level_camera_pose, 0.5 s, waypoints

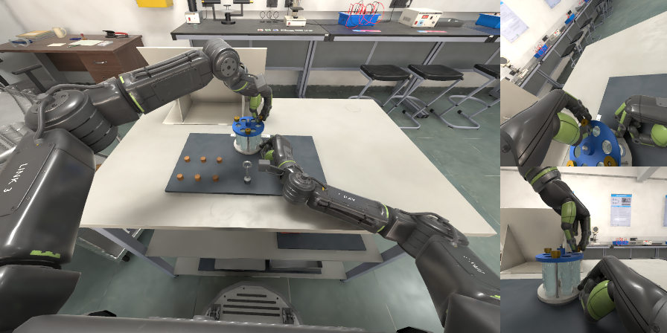R 42 399 451, -52 57 64, 35 -54 77, 0, tips 21 44 81, 17 51 125, 6 43 74, -10 41 66, -22 39 60. L 34 312 498, 6 100 5, -72 8 -69, 7, tips 16 -35 124, 24 -54 125, 5 -59 125, -10 -41 56, -22 -41 51. Base. Head 2 48. Camera 1275, 0 74 67, 100 0 0
R510600363448557564535446577000t500500500i500500500m500500500r500500500l500500500 L508578374506600505428508431007t500500500i500500500m500500500r500500500l500500500 B500500500 E500500

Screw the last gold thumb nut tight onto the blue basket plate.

R510601363448558563535447577000i499500499r500499501l500500501 L508578376508600500400508496013t500504500i500496500m500496500
